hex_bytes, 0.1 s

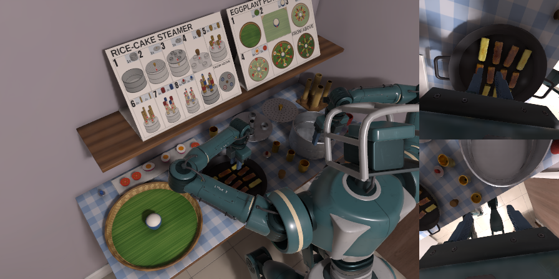R 454 903 829, 1 100 0, 95 0 32, 76. L 111 1011 790, 0 100 0, 61 0 -80, 28. Base. Camera 1090, 0 74 67, 100 0 0

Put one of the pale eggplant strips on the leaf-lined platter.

8008008008008008004F38747AF8817FA7FC7ECBF1800800800
